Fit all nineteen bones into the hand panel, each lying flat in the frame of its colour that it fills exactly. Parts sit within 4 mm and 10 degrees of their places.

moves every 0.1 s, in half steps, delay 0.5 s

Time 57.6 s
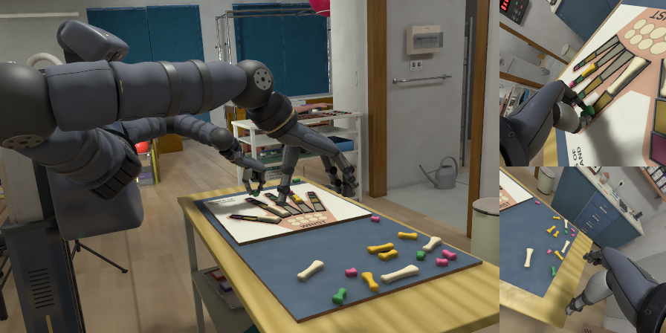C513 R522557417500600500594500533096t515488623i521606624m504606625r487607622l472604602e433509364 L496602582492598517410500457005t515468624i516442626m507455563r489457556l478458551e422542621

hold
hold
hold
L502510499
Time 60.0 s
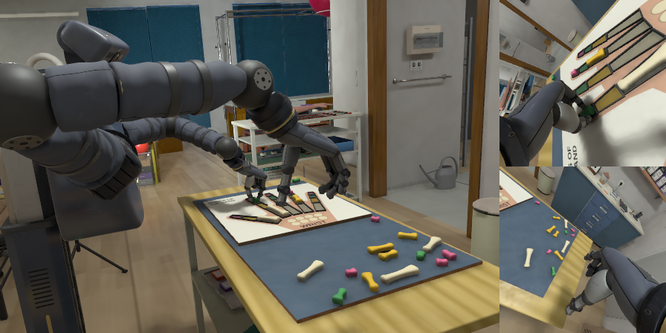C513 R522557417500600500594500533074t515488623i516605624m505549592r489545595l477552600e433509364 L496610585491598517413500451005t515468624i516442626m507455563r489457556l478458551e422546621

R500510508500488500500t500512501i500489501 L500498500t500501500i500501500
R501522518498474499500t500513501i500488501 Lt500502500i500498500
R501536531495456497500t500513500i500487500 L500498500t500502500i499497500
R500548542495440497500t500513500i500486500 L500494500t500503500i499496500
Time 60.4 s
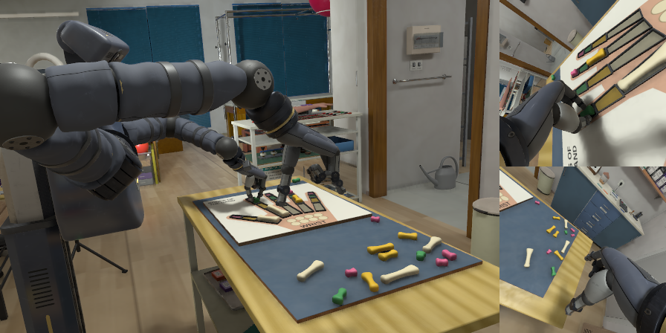C513 R522557417500600500594500533072t515488623i516605624m506544575r490540567l478538561e433509364 L496610585491598517413500451005t515468624i516442626m507455563r489457556l478458551e422546621

R502558547496430495500t500513500i500487500 L500490500t500507500i499491500m500500502r500501502l500501501
R503564551496424495500t500512500i500487500 L500482500i499490500m500503504r501504504l501502505
R502564554496422493500t500511500i500489500 L500474500t500504500i500493500m500500505r500501505l500501503
R501562552498422492500t500509500i500495500 L499460504500504500500m500502505r500501503l501502505
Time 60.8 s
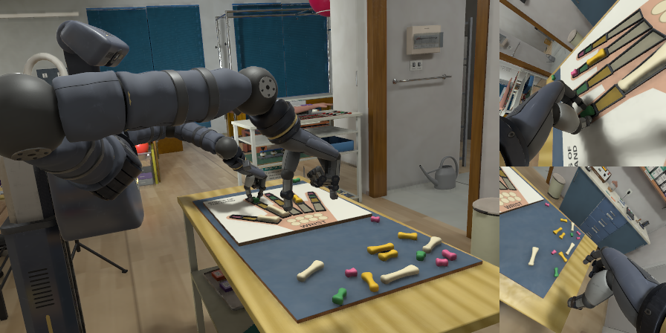C513 R522562421501600498586500552050t515502624i516591625m506544574r490540566l479539560e437514362 L496610585491598517413500451009t515471625i516440626m507455563r489457556l478458551e422546621

R499562552498424492500t500502500i500497500 L495446512500512500500m500500507r500499504l500500503
R499564552498424492500t500502500i499499500 L487444527496526499500
R501564550500422492500i500496500 L480454544493544498500m500499504r500499503l500500502e405480525
R501560550501424491500t500507499i500492499m500500498r500501498l500500498 L475470556493558498500r500500502e384490525
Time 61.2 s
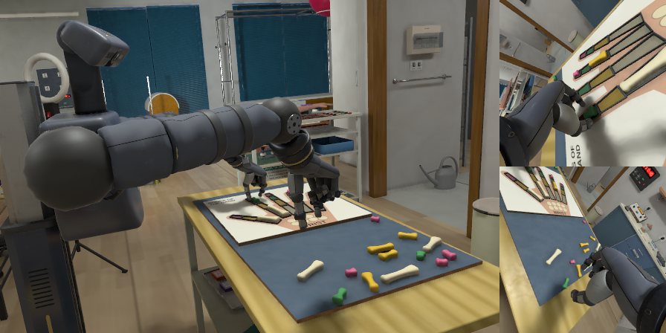C513 R523576432506600497545500589026t515517624i516574625m506544574r490540566l479539560e451531361 L496606585491598517413500451019t515477625i515430626m507457566r490460559l478460554e422544621

R501554546502430493500t500502500i500498500m500500501r500501500l500500499 L473482561492564500500
R502548541502438493500i500502500m500500501l500500501 L471490563492564500500r500501501l501500501
R502540535503446495500t500498500r500500501l500500501 L474490560492562500500r500501501
R501528531503454497500 L476484558492560500500l501501501
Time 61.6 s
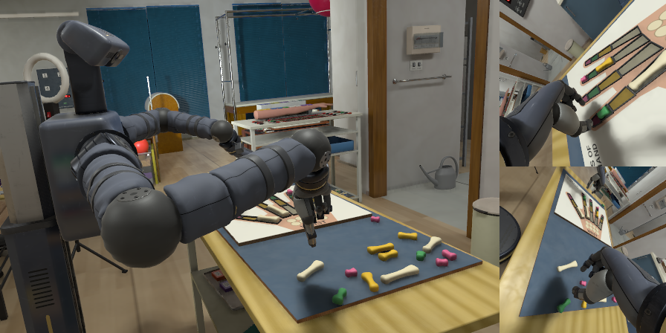C513 R523590444513599502487500599021t515521624i515571625m506544574r490540566l479539560e467553367 L494595591495599516405500469020t515477625i515429626m507457573r490459563l478460558e409540625

R501524525501462498500t500499500 L476478558492560502500r500500501
R501524516501474498500 L476472560492562502500
R501524510501484498500 L476466560493562504500
R501518504499492498500 L477464555493562504500
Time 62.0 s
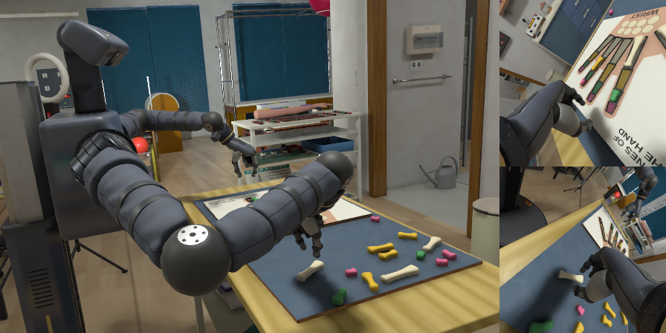C513 R524601453514598511442500582018t515524624i516570625m506544574r490541566l478539560e478567379 L489592604501599511401499516020t515477625i515429626m507456574r490459565l479460559e388540627

R501512502 L478466551493560504500
R500506500500500500500 L485474538495546504500
L491484524499530504500
L495494510501514504500
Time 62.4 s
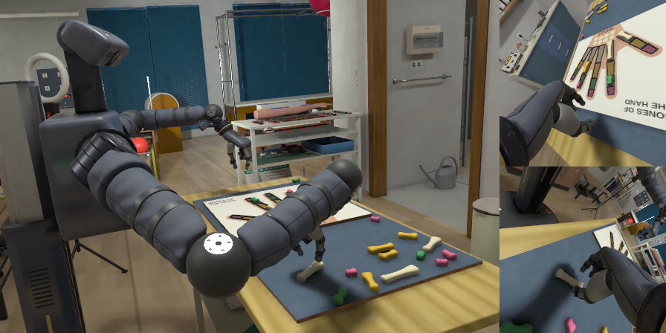C513 R524606458513598515426500567019t515523624i516570625m506544575r490540566l478539560e483572385 L484586617502600505419499558020t515477625i515429626m507456574r490460566l479461560e386541627

L499498502
hold
L500500500500500500500
hold
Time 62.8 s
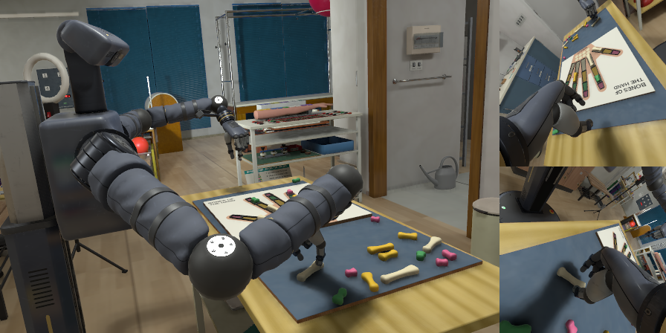C513 R524608458513598515425500566019t515523624i516570625m506544575r490540566l478539560e483573386 L480580626501600500443500582020t515477625i515429626m507456574r490459566l479461560e394540627

hold
R500516500t500505500i499496500
R499530498
R499528498t500505500i500496500
R502518499t500504500i500495500
Rt500504500i500495500
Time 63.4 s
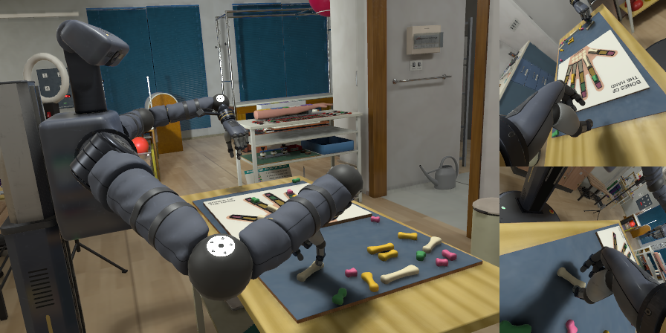C513 R524608458513598515425500566019t515523624i516570625m506544575r490540566l478539560e483573385 L480580626500600500445500583020t515477625i515429626m507456574r490459566l479461560e395540627

R500502500t500504500i500495500
Rt500504500i501495500
Rt500504500i501495500
Rt500500499i500499500
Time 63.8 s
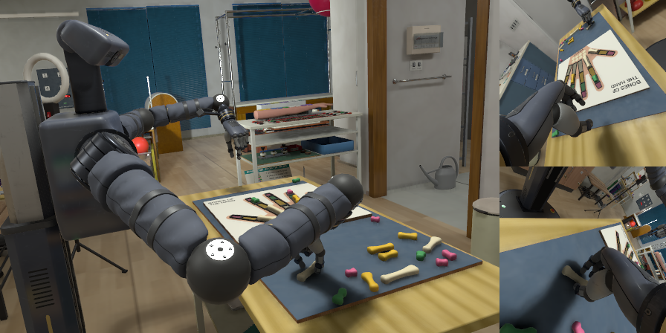C513 R524613458513598515425500566011t515528624i515566625m506543574r490540566l478539560e482574386 L480580626500600500444500583020t515477625i515429626m507456574r490459566l479461560e395540627

R498498501t500504498i500495498m500500499r500500499
R500488500t501509497i501491496m500500497r500500497l501500497
R501472502t501511497i502489496
R500458513500508500500t501511497i502491497m500500497r500500497
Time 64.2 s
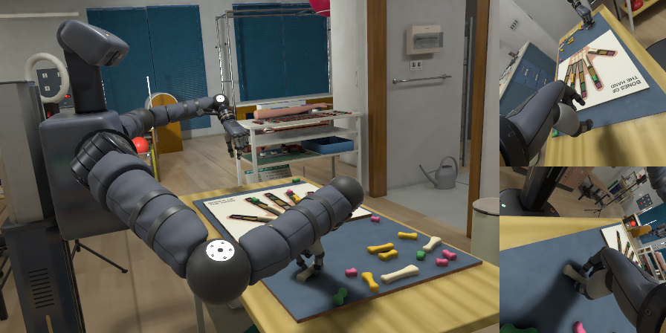C513 R524614458513598515425500566005t515532625i516561626m506544574r490540566l478539560e482574386 L480580626500600500444500583020t515477625i515429626m507456574r490459566l479461560e395540627

R502452527500518500500m500500497r500500497l501501498
R504460553501532502500m500500497l501501498
R506470580501548502500i501491497m500500497r500500497l500501498
R508482602500562500500
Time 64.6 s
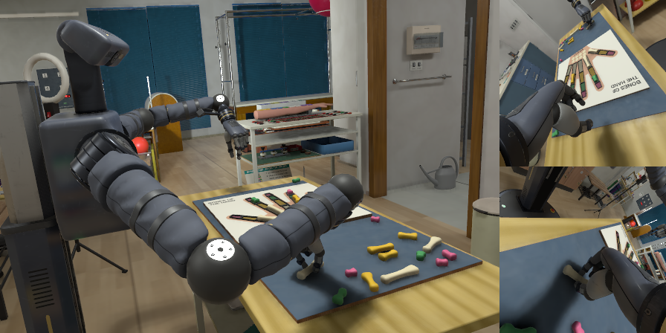C513 R524611458513598515425500566004t515532624i516559625m506544572r490540564l479539557e482574386 L480580626500600500444500583020t515477625i515429626m507456574r490459566l479461560e395540627

R510488614499570498500m500500497r500501497l500500498
R509494619502572499500
R509498619502572499500m500500497r500501498l500501498
R509500619501574498500
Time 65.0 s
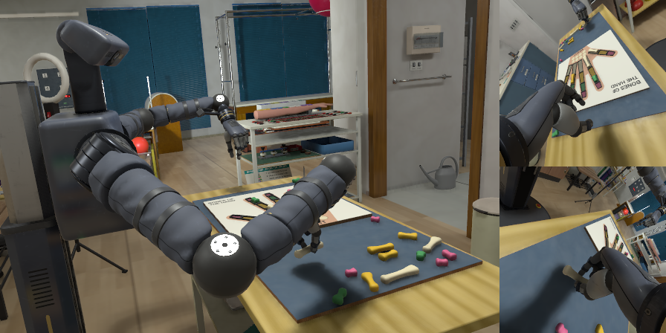C513 R526602469516598511443500582004t515533624i516559625m506544569r490540561l479540555e485574389 L480580626500600500444500583020t515477625i515429626m507456574r490459566l479461560e395540627

R512498620501574498500m500500497r500501498l500501498
R512498620501574498500
R512500620499574498500
R512500620499574498500
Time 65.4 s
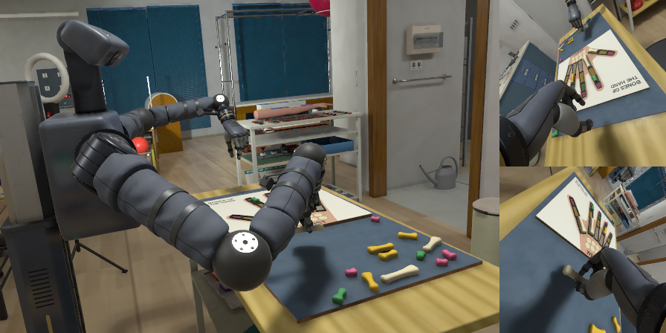C513 R528601494519598501493500600004t515533624i516559625m507544566r490541558l478541553e492578402 L480580626500600500444500583020t515477625i515429626m507456574r490459566l479461560e395540627

R512500620499574498500
R512502620499574498500
R511504618499572498500e476464662
R509506606499564498500e475438644 Le499492498
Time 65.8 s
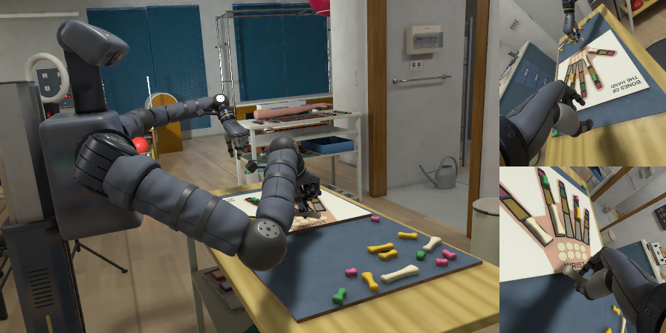C513 R531601520517598491547500588004t515533624i516559625m507544563r490542556l478542551e499582429 L480580626500600500444500583020t515477625i515429626m507456574r490459566l479461560e395540627

R509508589499556498500e472424620
R507512558499540498500e473440588
R504514534499524498500e478460553
R503514516499512498500e489476526
